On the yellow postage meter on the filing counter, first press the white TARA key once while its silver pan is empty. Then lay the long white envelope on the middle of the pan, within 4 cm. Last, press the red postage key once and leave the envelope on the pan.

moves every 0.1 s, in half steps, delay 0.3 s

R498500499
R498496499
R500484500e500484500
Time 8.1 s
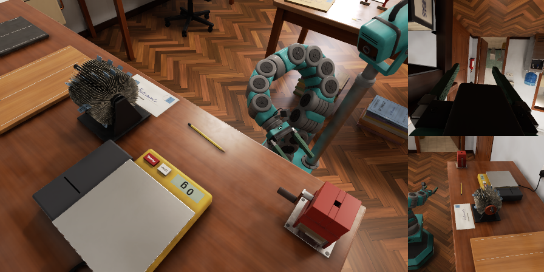C551 R584665358554528421582499557080e584628457

R499468502e500468500
R497456501e500458500
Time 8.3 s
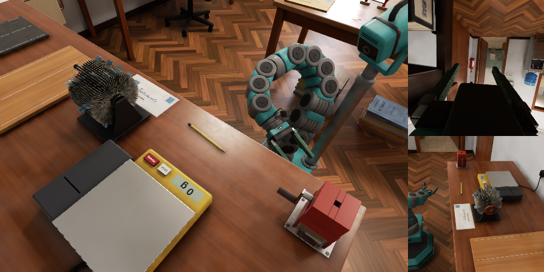C551 R584665358554528421582499557080e584628457

R498448499e503454499
R498454499e501456498
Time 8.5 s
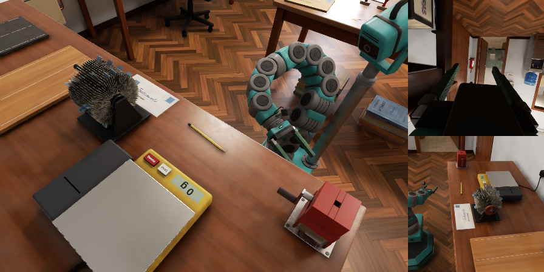C551 R584661358554528421582499557080e584625457

R498462499e500462500
R498462499e497464501
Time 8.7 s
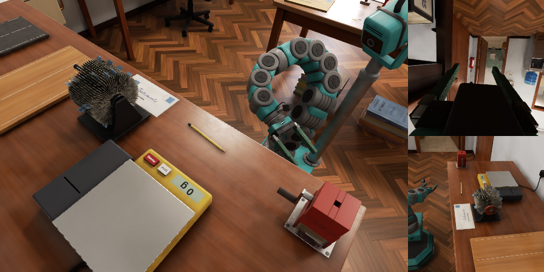C551 R584656358554528421582499557080e585619457

R498460499e500462500
R498462499e500462500
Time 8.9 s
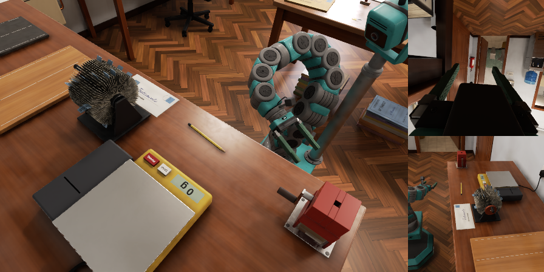C551 R584652358554528421582499557080e585617457

R498462499e500462500
R497464501e500462500
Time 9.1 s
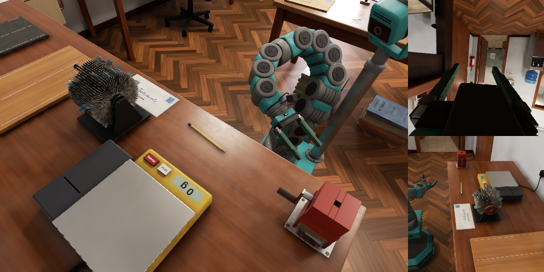C551 R584648358554528421582499557080e585613457

R499472502e497466501
R498484499e495478502
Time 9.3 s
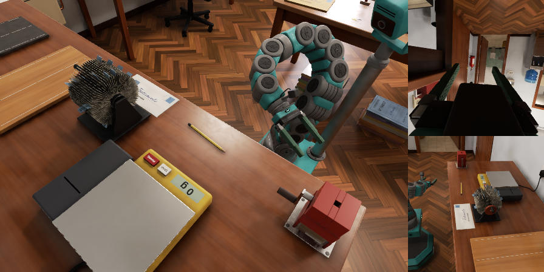C551 R584642358554528421583499556080e585607457

hold
hold
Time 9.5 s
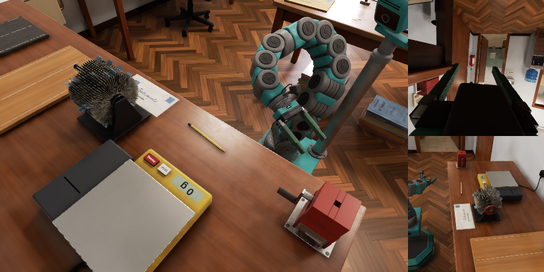C551 R584639358554528421582499557080e584603457

hold
hold
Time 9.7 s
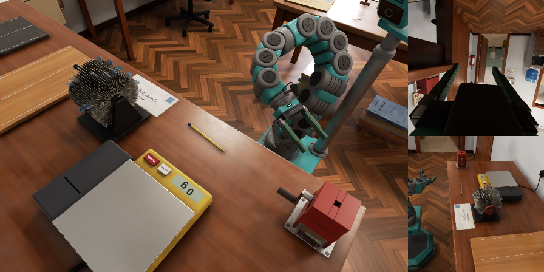C551 R584639358554528421583499556080e584602457

R479480505501504507460
R455460508501506516460
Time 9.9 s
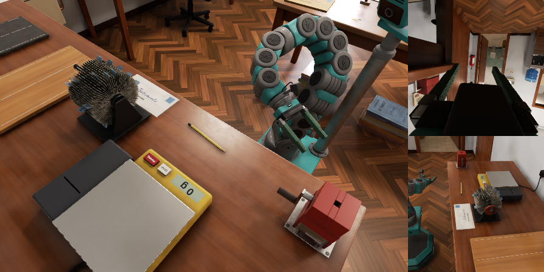C551 R584639358554528421583499557080e584602457

R436446509501508523460
R423434509500512530500
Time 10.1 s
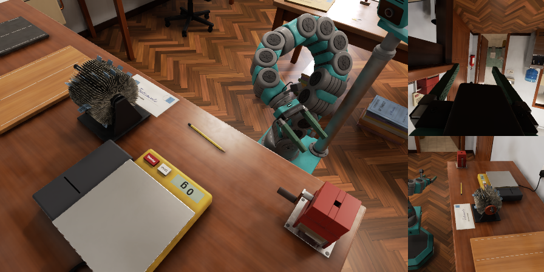C551 R582637358553530420583501556080e585600457

R419430507501512532500
R417432504502512530460
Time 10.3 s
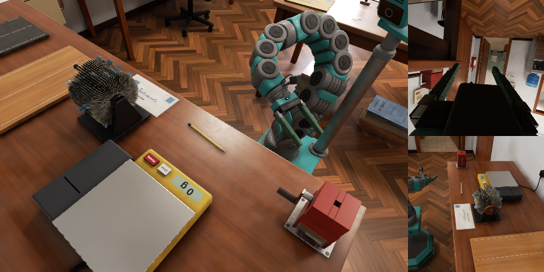C551 R578633359549533420584506554080e585599457

R412436499504514531460
R410438496503514533460
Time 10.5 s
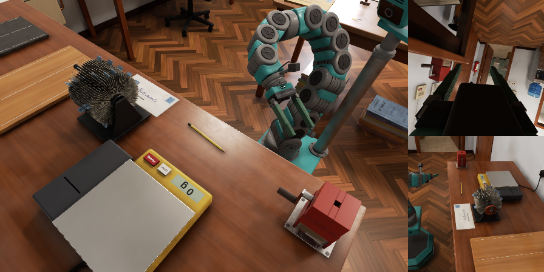C551 R569625361541540418585516551066e586593457

R408444490505514534460
R406450485506514535466
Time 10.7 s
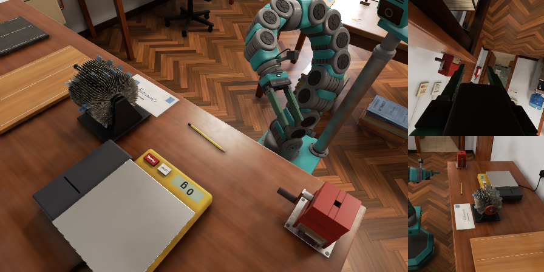C551 R560618361533546417584525547048e586588455

R405456479507514533500
R404460477509514534500
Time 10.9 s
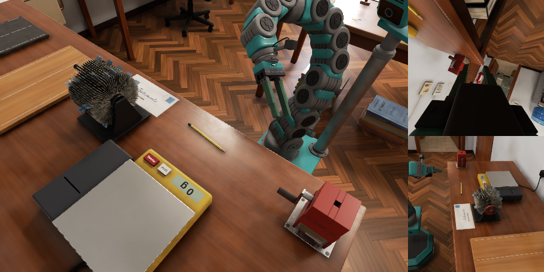C551 R550611361523551417582535544030e585582452

R407468471511514535500
R406476464512514533500
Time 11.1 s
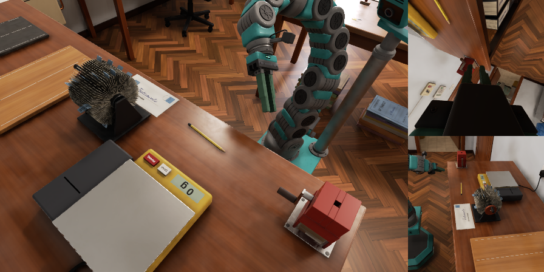C551 R537604358509557419578546541007e583576444

R404480459513514532500
R408486456513514532500
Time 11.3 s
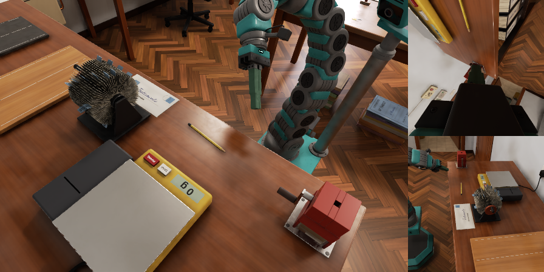C551 R530601356501561420575553541000e582574441

R408494452515514531500
R410500448516514529500
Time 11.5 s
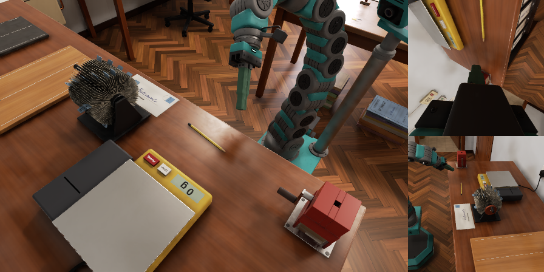C551 R517598351487565425569560541000e578570430

R413502445516514529500
R421506447516514526500
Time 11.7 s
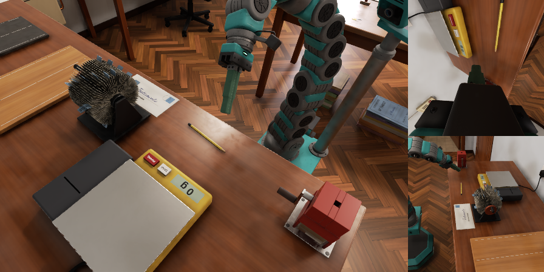C551 R507598346476568430563565542000e575569421

R434508454513512523500
R444506461511510522500
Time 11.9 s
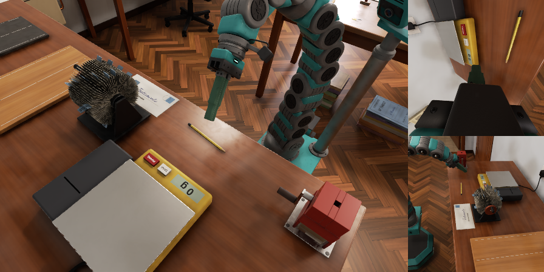C551 R498598340466570437559568544000e572569412

R452504470509508518500
R464504479507506513500
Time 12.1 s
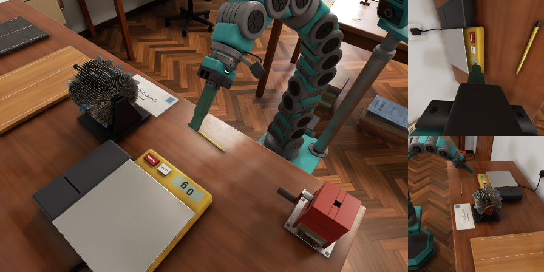C551 R491598334458570442555570545000e569570404

R475502487503504508500
R486500493502502505500
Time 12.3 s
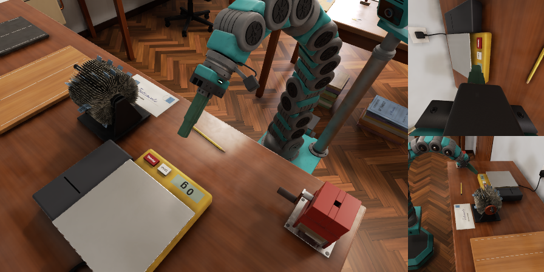C551 R487599331453570446552572547000e569571400

R494498499
R497498501
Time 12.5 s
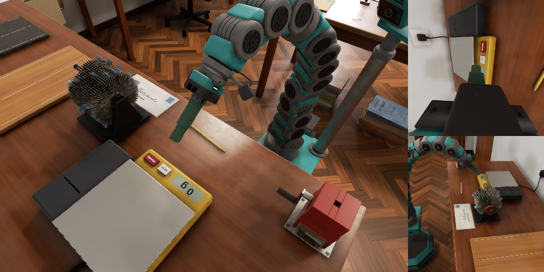C551 R483599329449569449550572548000e567572396

hold
hold
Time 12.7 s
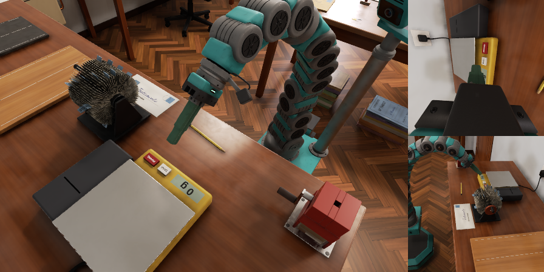C551 R482599328448569449549573548000e566572395

hold
hold
R500498504
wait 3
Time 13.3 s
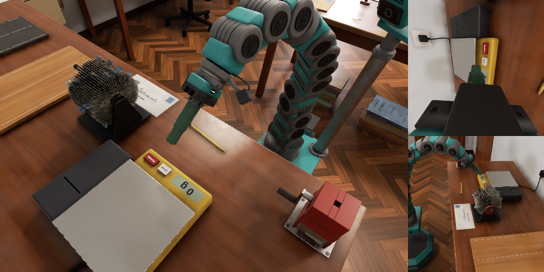C551 R482599328448569449549573548000e566573394

R491516491
R482534479
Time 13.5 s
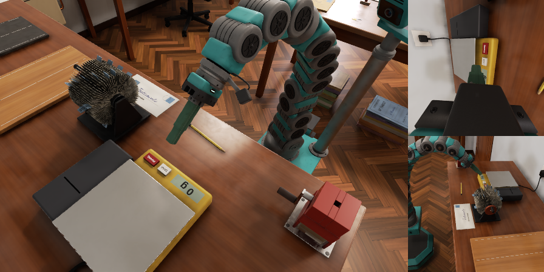C551 R482599328448569449549573548000e567573395

R479544475
R480546478
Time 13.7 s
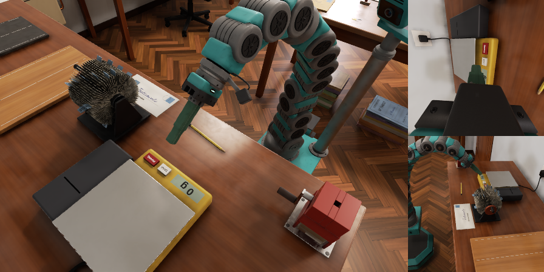C551 R482600328448568449549573548000e567573395

R482542482
R489536487
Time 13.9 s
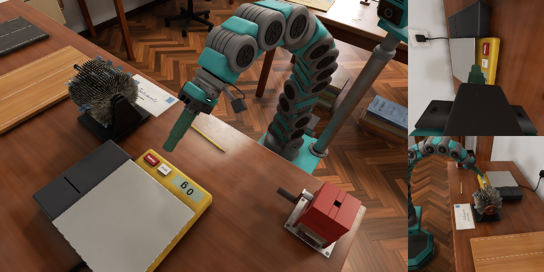C551 R479604325448568449549573548000e565574393

R497528494
R500520500
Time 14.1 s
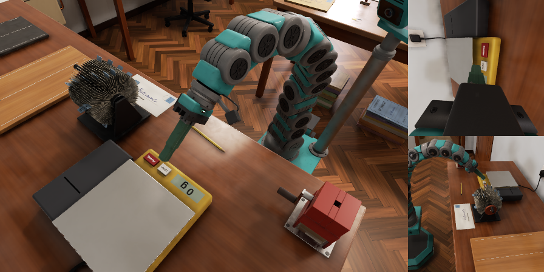C551 R477611322448569449549573548000e563576390

R501510503
hold
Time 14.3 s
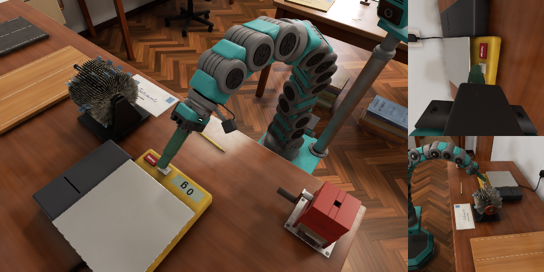C551 R476614321448568449549573548000e563577389

hold
R505478516
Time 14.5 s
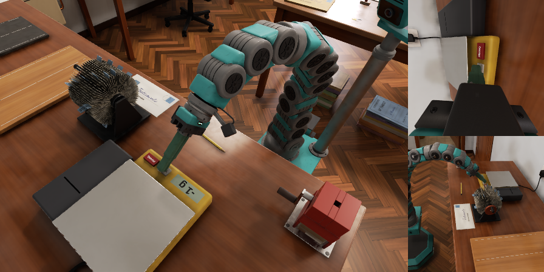C551 R476615321448568449549573547000e563577389

R509456534
R509450561500502500500
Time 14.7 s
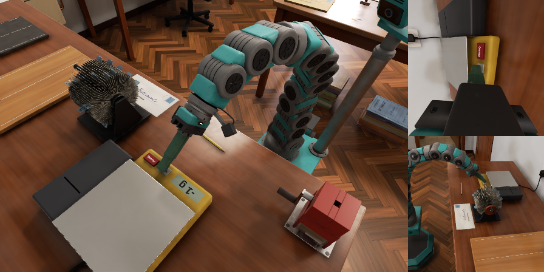C551 R476615321448568449549573547000e564577389

R505462582500504500500
R504476599500506500500
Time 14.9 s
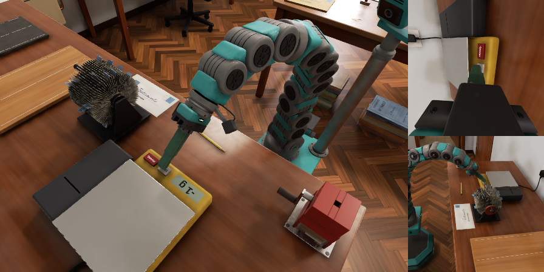C551 R477612323448568449549573548000e564577390

R502484607500506500500
R497490609500506500500
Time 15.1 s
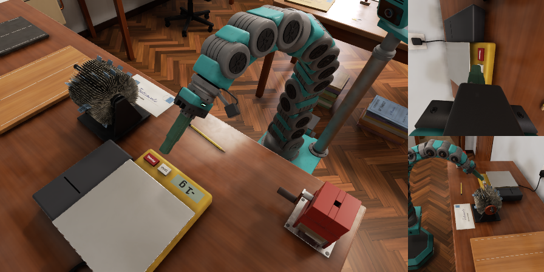C551 R477607330447568449549573547000e565575394

R492496611500508500500
R484502612501508498500
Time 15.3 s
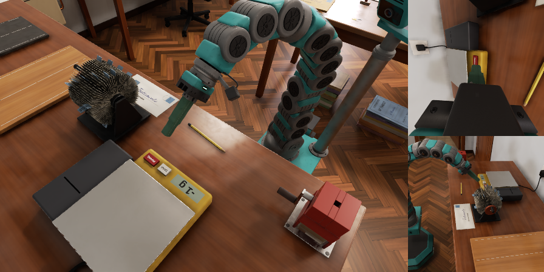C551 R478605341446568450550574545000e568573401

R475506609503508499500
R461510604503508499500
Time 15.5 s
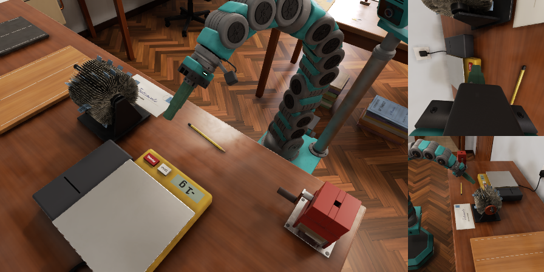C551 R477604356444567451551574543000e571571412

R455514598500506500500
R450518591500506500500
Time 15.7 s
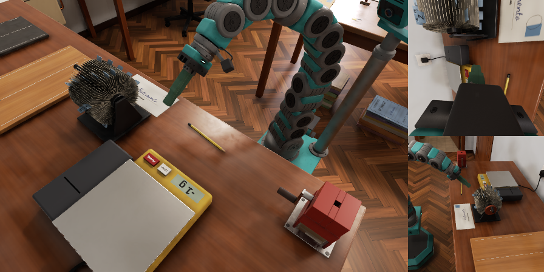C551 R474605368443567453552574542000e571571419

R448518581502508501500
R451518567
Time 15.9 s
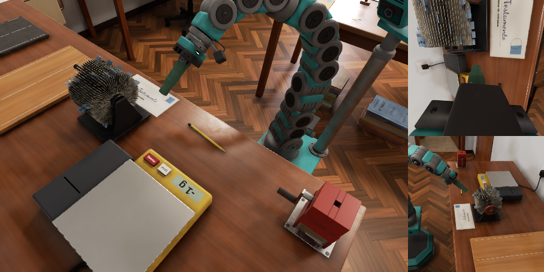C551 R471606376442567454553574541000e570572422

R458516555502506501500
R465514540
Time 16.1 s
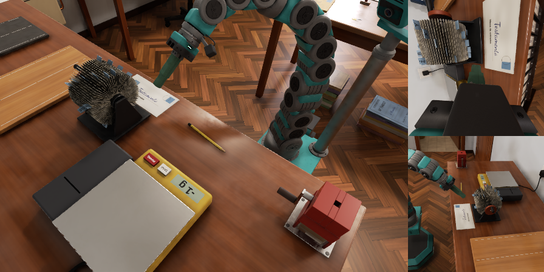C551 R465608386441567455554574540000e566573428

R473512531500504500500
R482508522
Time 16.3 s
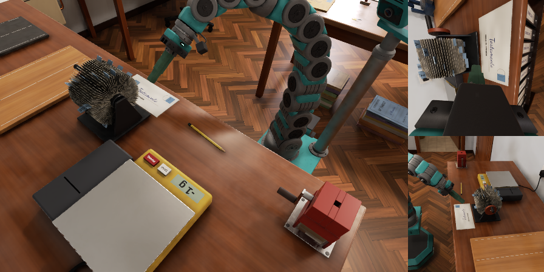C551 R459610394440567457555574539000e560574433

R491504513
R497500505
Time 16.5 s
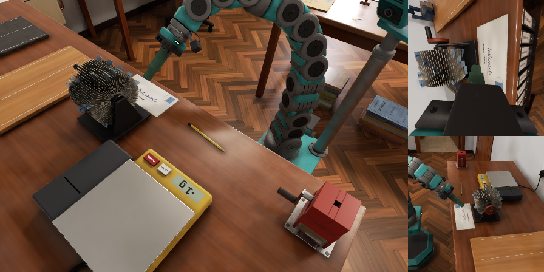C551 R455612398440567457555574538000e557575435

hold
hold
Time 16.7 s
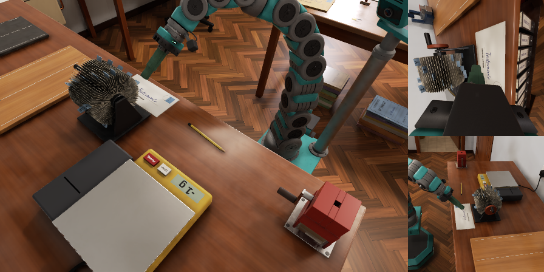C551 R454613399440567457556574538000e556576436

hold
hold
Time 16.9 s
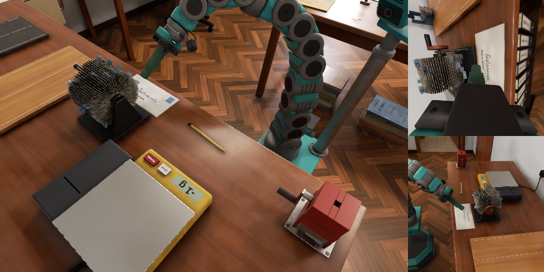C551 R454613400439567458556574538000e556576436

R502500496
hold
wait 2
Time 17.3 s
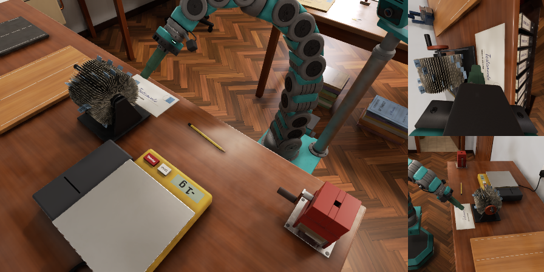C551 R454612399439567458556574538000e556576435

R496520491
R491542482
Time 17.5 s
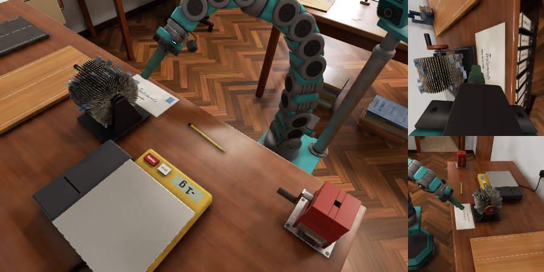C551 R454613399439567458555574538000e557576435

R491548479
R492542485
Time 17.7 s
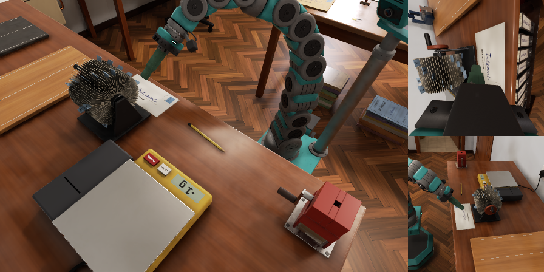C551 R454614398439567458555574538000e556576435

R497538492
R500526500
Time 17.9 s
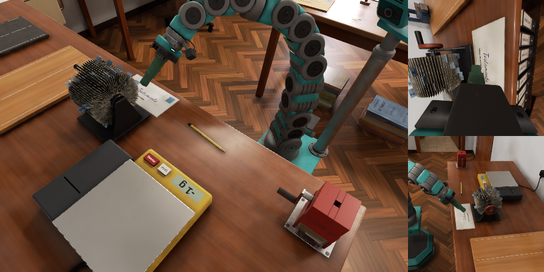C551 R453620396439567458555574538000e555577434

R510512512
R517506523e519498510
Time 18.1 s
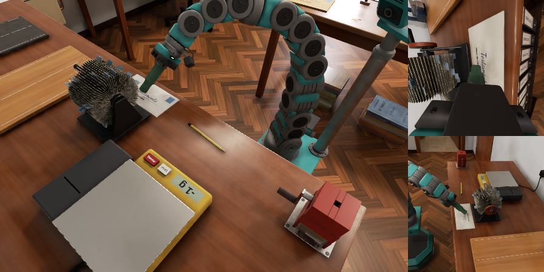C551 R452625395439567458555574538000e555579434

R526506532
R529508535
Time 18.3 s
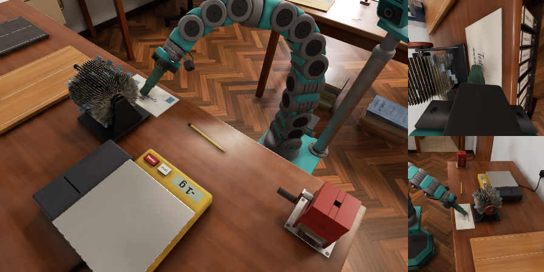C551 R452625395439567457555574538000e555579434

R529508535
R524504533502500496540
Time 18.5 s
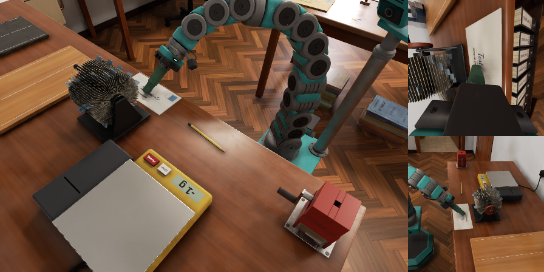C551 R455625398438566457554575537000e557579436

R519486528500494500500
R518466525496488503500
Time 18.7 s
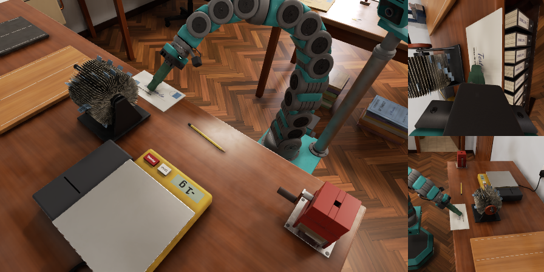C551 R458625401438565457554576537000e561579439

R526458532494484508500
R535468541490480511500
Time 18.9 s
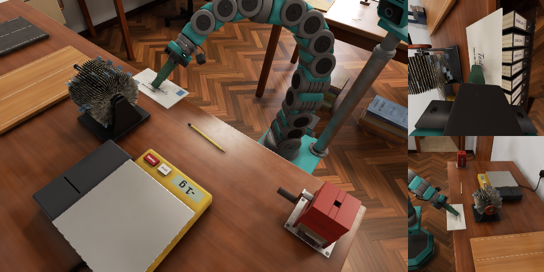C551 R460625404438565456553576537000e564579442

R539488546489480512500
R539508543489480512500
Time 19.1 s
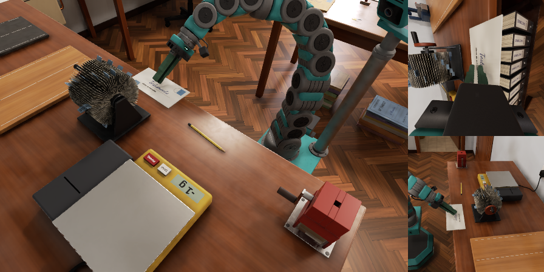C551 R463619409439561450548579538017e567580450

R528526528491484509500
R513538514493486505500
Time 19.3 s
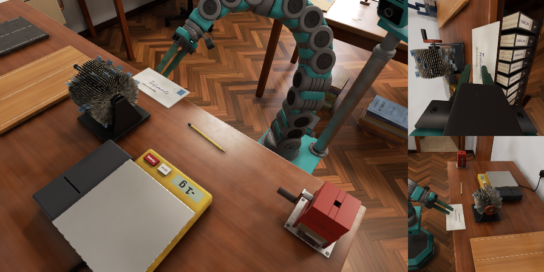C551 R468618414440556442541583538035e570584459

R504538502495490504500
R497532496498494504500
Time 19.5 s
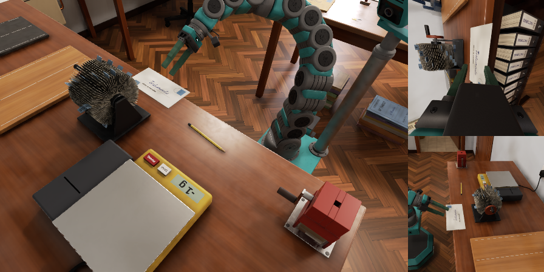C551 R471619417441552437536586537040e572587464

R498522495499496502500
R497514496
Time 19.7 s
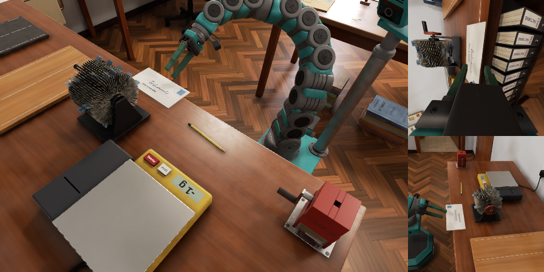C551 R472624418443549433532587536040e572592470

hold
hold
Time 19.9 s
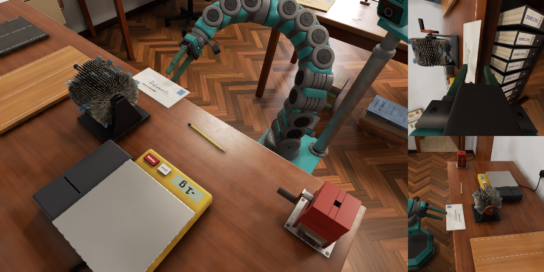C551 R471627418444547432530588536040e571596472

hold
hold
